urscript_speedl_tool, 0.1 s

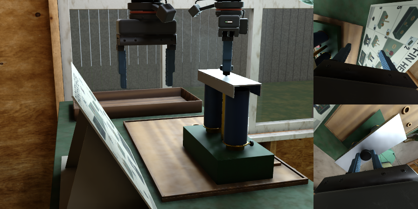R 172 127 895, 0 100 0, 17 0 99, 30. L -22 133 720, -1 100 0, -97 -1 -23, 83. Camera 388, 0 24 97, 100 1 0

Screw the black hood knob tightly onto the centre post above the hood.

speedl(in_tool([0.000, 0.000, 0.000, 0.00, 0.00, 1.95]), a=5) # right
rq_move(209) # right
speedl(in_tool([0.000, 0.000, 0.000, 0.00, 0.00, 0.00]), a=5) # left
rq_move(63) # left
